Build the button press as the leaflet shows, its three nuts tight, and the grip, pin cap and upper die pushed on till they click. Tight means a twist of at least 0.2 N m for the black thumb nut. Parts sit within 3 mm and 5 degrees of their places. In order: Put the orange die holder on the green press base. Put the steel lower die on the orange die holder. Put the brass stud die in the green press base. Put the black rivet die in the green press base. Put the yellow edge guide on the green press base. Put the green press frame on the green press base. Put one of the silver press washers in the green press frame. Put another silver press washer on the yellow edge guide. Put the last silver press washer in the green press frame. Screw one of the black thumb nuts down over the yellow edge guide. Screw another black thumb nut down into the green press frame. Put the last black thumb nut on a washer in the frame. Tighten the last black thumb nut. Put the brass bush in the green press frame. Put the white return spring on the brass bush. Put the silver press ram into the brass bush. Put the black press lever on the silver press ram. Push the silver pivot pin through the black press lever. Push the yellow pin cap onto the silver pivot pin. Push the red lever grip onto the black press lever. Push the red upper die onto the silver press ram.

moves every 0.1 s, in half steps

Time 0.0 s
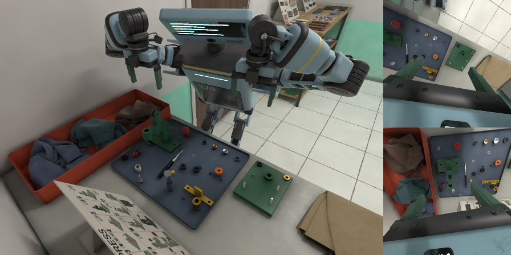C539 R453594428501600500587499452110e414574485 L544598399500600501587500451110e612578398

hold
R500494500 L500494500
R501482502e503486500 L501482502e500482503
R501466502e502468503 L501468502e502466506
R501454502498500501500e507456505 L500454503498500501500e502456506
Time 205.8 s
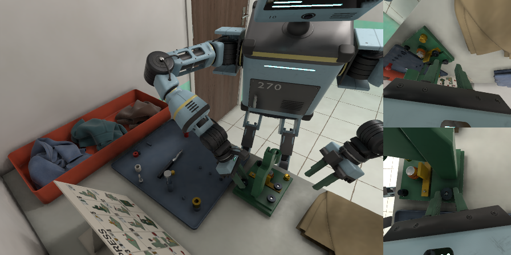C539 R541664366552582476456502410030e467578426 L588647353443582496507500400040e695593364

R523500487
R514496499e502500499
Re498504501
hold
R501500502
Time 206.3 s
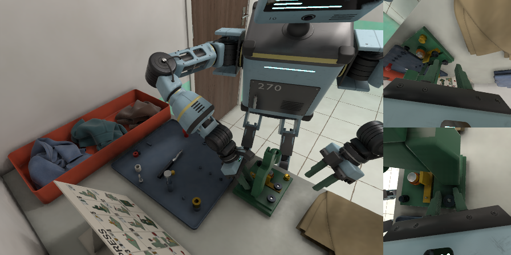C539 R545664365552582474455501411029e468578424 L588647353444582496508500400040e695594364

hold
hold
R488504507
R478506515
R474506518
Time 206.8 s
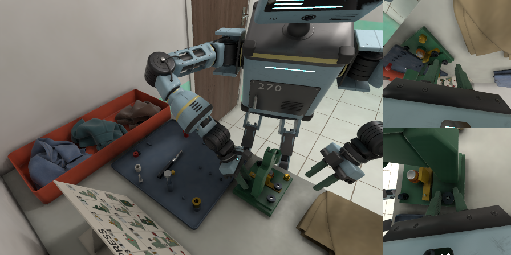C539 R543664366552581474455500411029e467578426 L588647352443582496508500400040e695594364

R472502517
R480500503
R488500492
R505500483
R517500479
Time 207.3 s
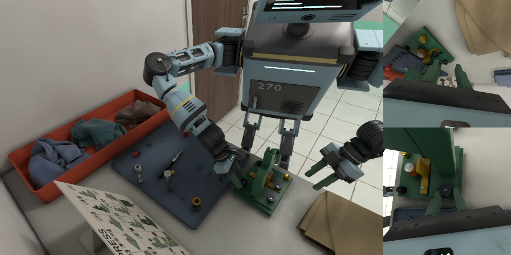C539 R539665367552582475455501411030e465580429 L588647353444582496507500400040e695594364

R524498473
R526498474
R523498487
R513498500497502500507
R491500507
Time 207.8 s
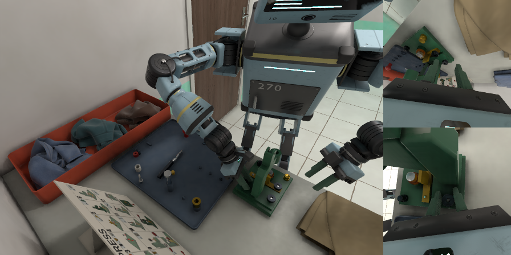C539 R544664365552582475455501411033e468579425 L588647352444582496508500400040e695594364

R473500508500498500500
R479500506500482500500
R493500501500462500500
R502500499502442499500e506560495
R500500500502428499500
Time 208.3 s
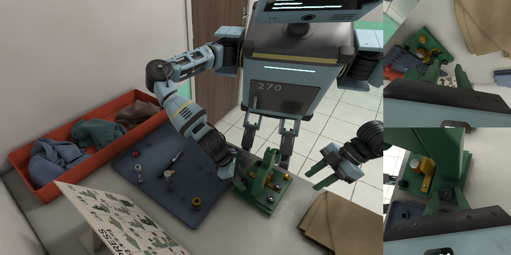C539 R540664366556582489480501402037e466588427 L588647353444582496508500400040e695593364

R500500503499434498500
R502500503499452498463
R503498500500474500500
hold
hold
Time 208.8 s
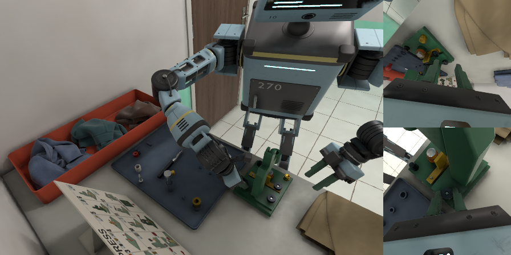C539 R540664367557581511518501402027e471593422 L588647353444582496507500400040e695593364

hold
hold
R499500496498514501500
R499500496498530501500
R499500496500538500500
R500500500500492500500
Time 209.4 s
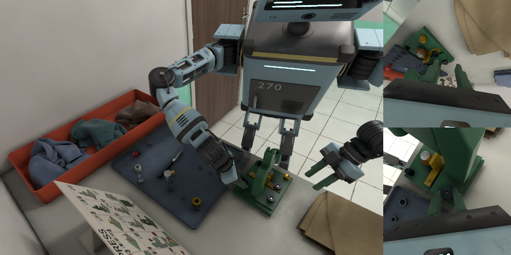C539 R540664367558581502502501400027e468592425 L588647353443582496507500400040e695593364

hold
hold
hold
hold
R502500499500504500500
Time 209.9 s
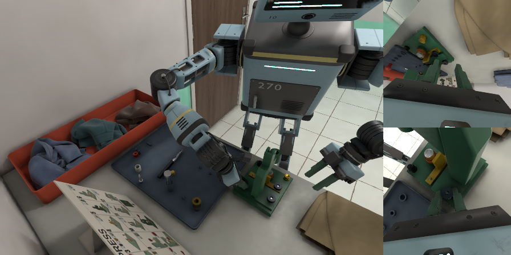C539 R540664367557582507512501401026e469593424 L588647353444582496508500400040e695593364

R502500499500506500500
hold
hold
R500500497499516498500
R501500494499530498500
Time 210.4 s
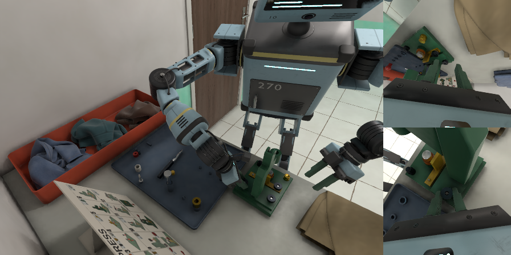C539 R540664367558581502502501400026e468593425 L588647353443582496507500400040e695593364

R501500494497536500500
R501500494497538500500
R501500494499538498500e487478516
R498500494500536500500
R498500494498538501500
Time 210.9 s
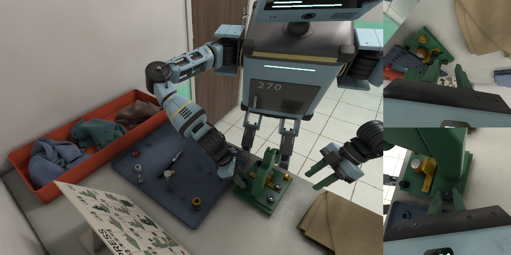C539 R541664367555581483470500405025e465588429 L588647353443582496508500400040e695593364

R498500494498538501500
R498500494500530500500
R498500494499520498500
R500500500500494500500
hold
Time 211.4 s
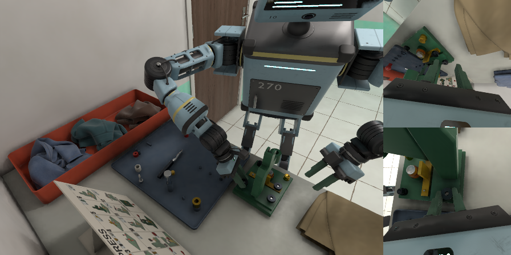C539 R541664367553581476458500409025e464584430 L588647353444582496508500400040e695593364

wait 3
R499500498500502500500
R499500498500504500500
R499500498500506500500
hold
hold
R499500498500504500515
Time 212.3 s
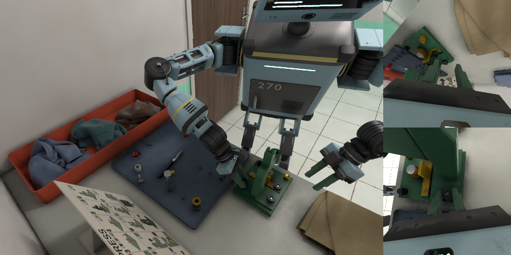C539 R541664367553581476458500409025e464584430 L588647353444582496508500400040e695593364

hold
hold
hold
hold
hold
hold
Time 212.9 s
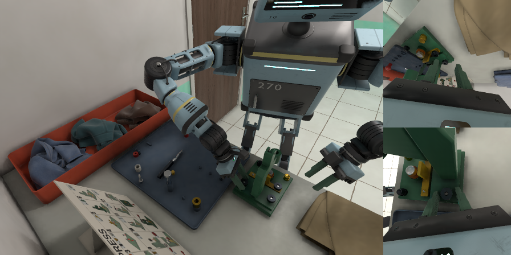C539 R541664366552581475457500410040e464584430 L588647353444582496508500400040e695593364

R497494502
R491486505
R482476507500498503500
R474470506498492504500
R463474499499482508500
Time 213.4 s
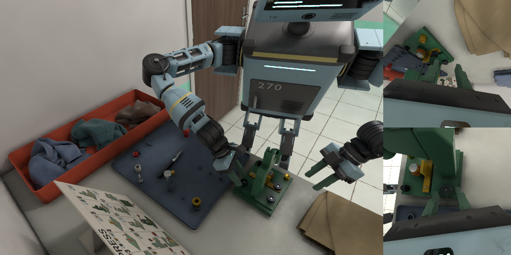C539 R537659368552582476459499409040e462582433 L588647353443582496508500400040e695593364

R454484491500472516504
R448494480497460522500
R444500475498454527500
R445502472498452527500
R441500471497452528500
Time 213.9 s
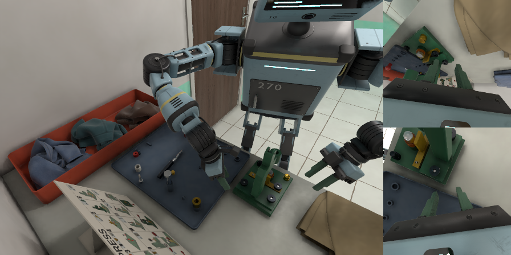C539 R522658362540591491496492400044e464581430 L588647353444582496508500400040e695593364

R441500471497452528500e523486468
R441500471497452528500e527484466
R441500471497452528500
R439498472497452528500
R439500472497454528500
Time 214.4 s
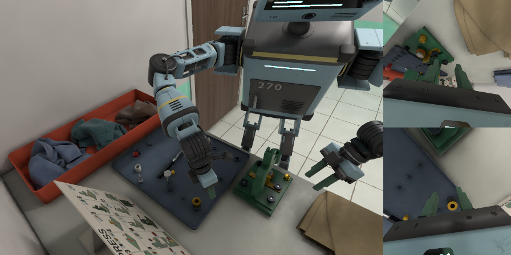C539 R506658354516599501543493410044e471578422 L588647353444582496508500400040e695593364

R446498471497458525500
R463500479497468518500
R474500487499480511500
R488500494499490506500
hold
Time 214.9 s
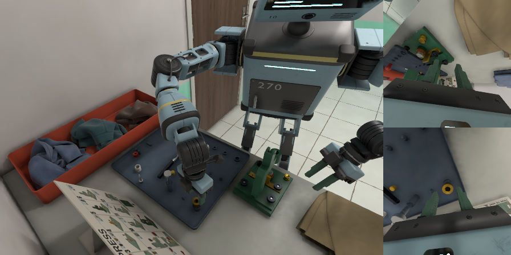C539 R496658349501600501566500425044e474578418 L588647353444582496508500400040e695593364

R500500500
hold
hold
R499506498
R499512498500498503500
R502522499
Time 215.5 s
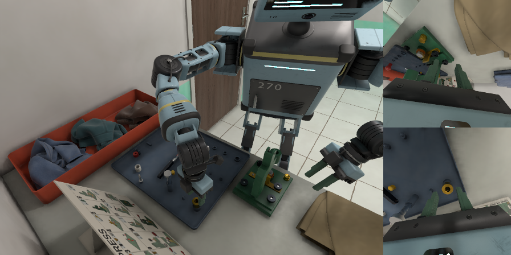C539 R496659349500600500566500425044e474578418 L588647353444582496508500400040e695593364

R502528499
R500526500
R499518498
hold
hold
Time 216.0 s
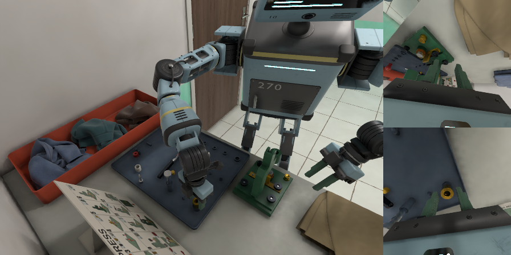C539 R496665348500600500567500425044e475581417 L588647353444582496508500400040e695593364

R500500500500500500460
R500500500500500500460
R500500500500500500460
R500500500500500500471
hold
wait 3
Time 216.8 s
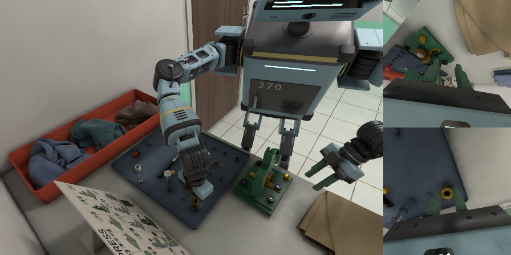C539 R496665348500600500567500425029e475581417 L588647353444582496508500400040e695593364

R500490500
R501480502
R504464505500498500500
R509452511500496500500e492466512
R521444529500492500500e487456518
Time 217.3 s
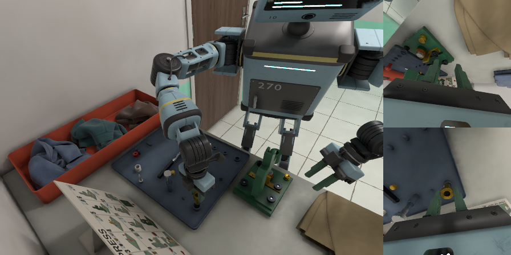C539 R498656350500600500568500427029e474577419 L588647353444582496507500400040e695593364

R536446551502488499500
R547446565500484500500
R552448571500480500500
R558448569502480499500
R566448563503480500500
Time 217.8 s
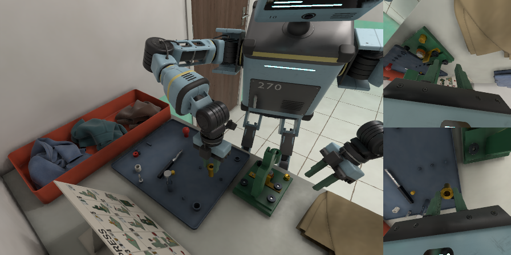C539 R512641368500600500580500439029e468566428 L588647353443582496507500400040e695593364

R577450551503478500500e511460501
R586452541502474499500
R593454536500474500500
R595456532500476500500
R593462520502476499500
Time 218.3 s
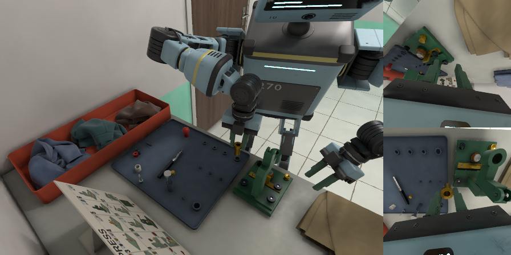C539 R536628379500600500592500460029e474557425 L588647353444582496508500400040e695593364

R597466507502476499500e556474455
R601472491500478500500e570478447
R599478480500478500500e576482447
R587488481500480500500
R572494484499484498500
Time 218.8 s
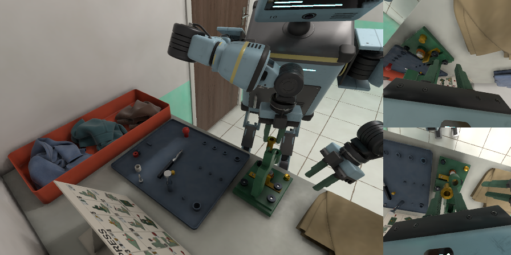C539 R561622377499600500598501479029e493551411 L588647353444582496508500400040e695593364

R544504491499490498500
R519508495
R506506498
hold
hold
R497500500
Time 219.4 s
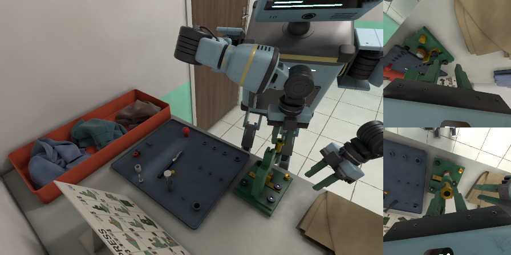C539 R566623376500600500598500482029e498553408 L588647353444582496508500400040e695593364

R496502501502500499500
R495504504504500499500
R497508502
R500510500
R500510500
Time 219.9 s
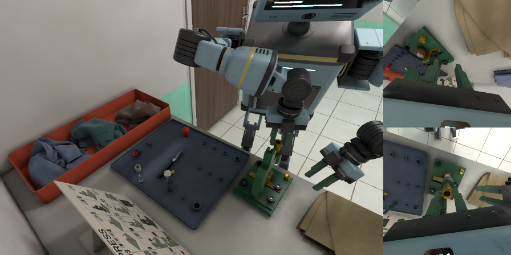C539 R565625376500600502598500482029e497554408 L588647353444582496508500400040e695593364

R500510500
R500510500
R500510500
R500510500
R500510500
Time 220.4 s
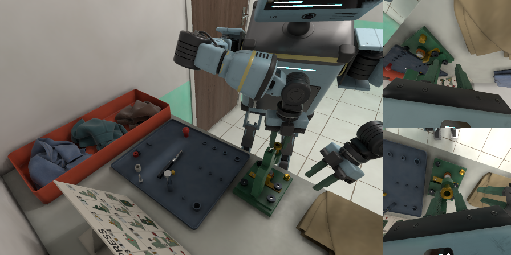C539 R565628376500600502598500482029e497555407 L588647353444582496508500400040e695593364

R500510500
R500510500
R500510500
R500510500
R500510500
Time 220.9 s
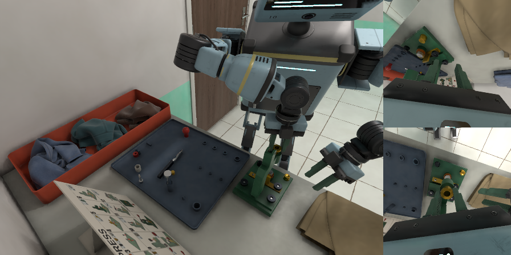C539 R565631376500600502598500482029e497557406 L588647353444582496508500400040e695593364

R500510500
R500510500
R500510500
R500510500
R500510500
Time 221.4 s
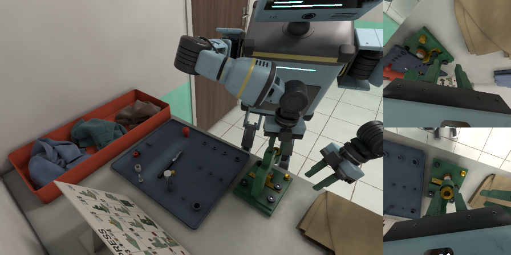C539 R565634376500600502598500482029e497559406 L588647353444582496508500400040e695593364

hold
hold
hold
R500500500500502500514
hold
R500500500500500500500
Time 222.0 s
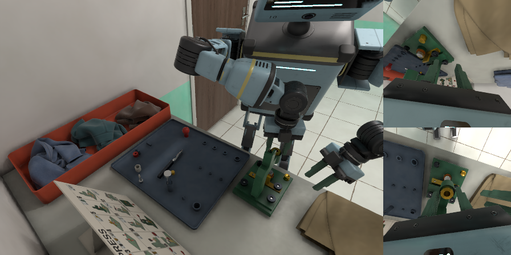C539 R565634376500600502598500481043e497559406 L588647353444582496508500400040e695593364

hold
R500496500
R500486500
R493478501e495482509
R480472503500502500500
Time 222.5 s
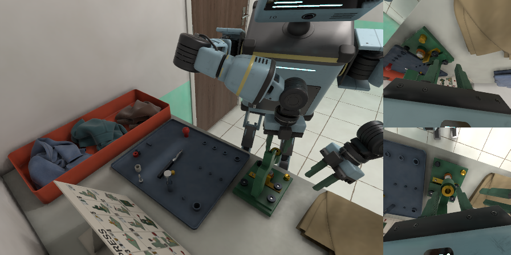C539 R564631376500600502598500481043e497557407 L588647353443582496508500400040e695593364

R458476508500504500495
R429492511500508500500
R409508514500510500500
R400514516500512500500e428506555
R397516515500512500500e427506563
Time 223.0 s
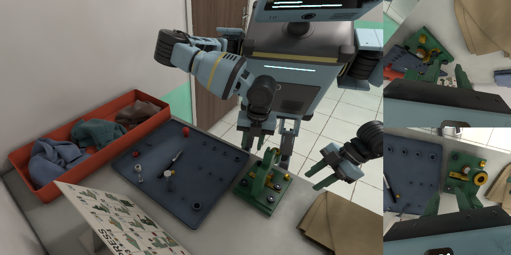C539 R542631379501600501596500473038e481557418 L588647353443582496507500400040e695593364

R394516515500510500500e432514565
R397520515500510500500e437520566
R397522515500512500500e444524565
R397524515501512502500e450522566
R397526515501512502500e456520566
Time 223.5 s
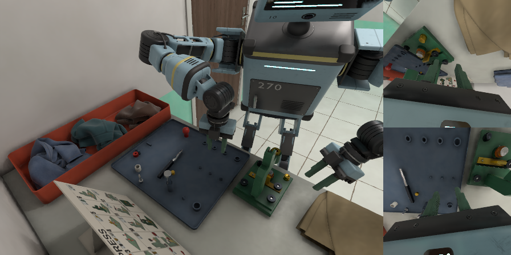C539 R513637383501600501593499463038e463562436 L588647353443582496508500400040e695593364

R400530516500512500500
R399528514500510500500
R397530515500510500500
R397528515498512501500
R400530516501512502500e483518549
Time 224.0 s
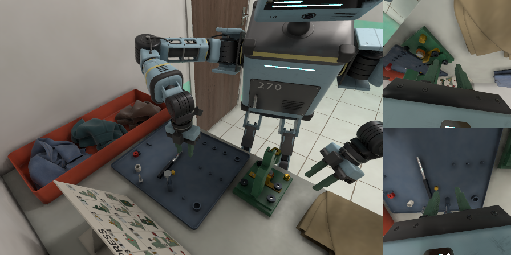C539 R484645387501600500588499453038e454570454 L588647353443582496508500400040e695593364

R400532516501510502500e487516541
R402532515498510501500e488518540
R402536515500512500500
R402538515500512500500
R402540515498510501500
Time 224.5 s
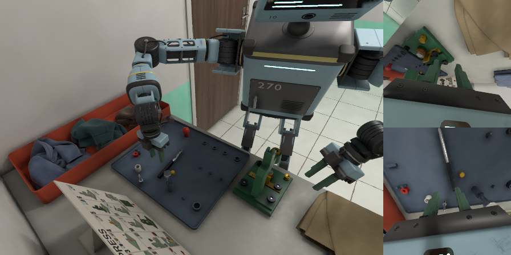C539 R457655391502600500583499444038e451576463 L588647353443582496508500400040e695593364

R404540515498510501500
R408538512500510500500
R422532511500508500500e501508494
R447522507498506501500
R471510502
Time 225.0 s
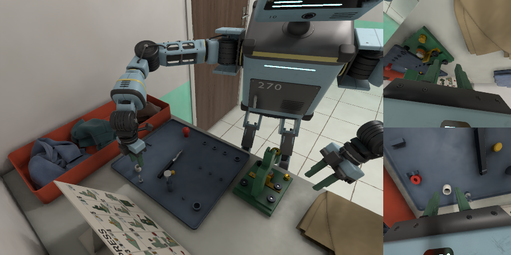C539 R436664393502600500578499438038e450580464 L588647353444582496508500400040e695593364

R490504503501502502500
hold
hold
R500504497
R502508496500498500500
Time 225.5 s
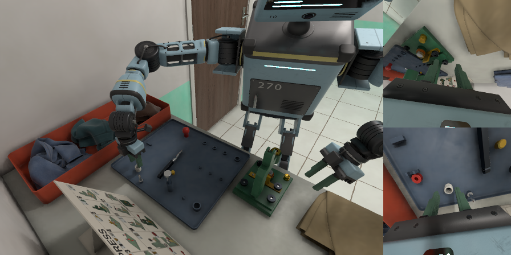C539 R436664393501600500578499437038e451580463 L588647353444582496508500400040e695593364

R501516494
R501522494500498503500
R501526494
R500526497
R500518500
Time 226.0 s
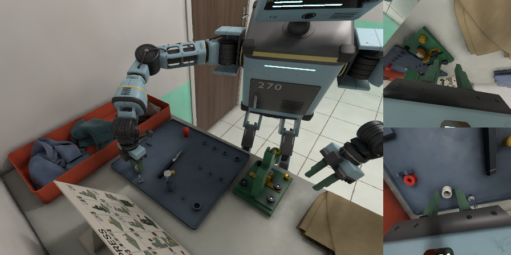C539 R436671392500600500579500438038e451582460 L588647353444582496508500400040e695593364

R500510500
R500506500
hold
hold
R500498500500500500463
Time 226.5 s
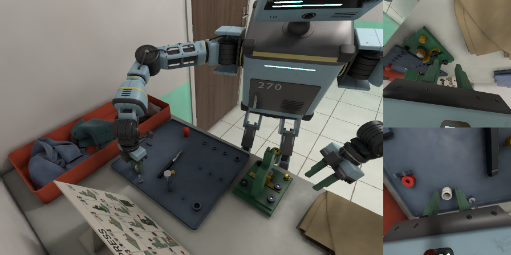C539 R436672392500600500579500438038e451583460 L588647353444582496508500400040e695593364

hold
R500500500
hold
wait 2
R500492500
R502484499
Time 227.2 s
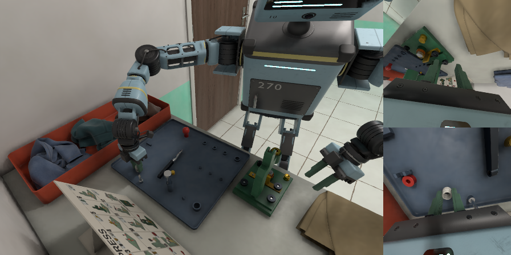C539 R436671392500600500579500438022e451583460 L588647353444582496508500400040e695593364

R512470498500498500500
R526460497500496500500
R551458493500494500500
R574466490500492500500
R587470487500490500500e502478496
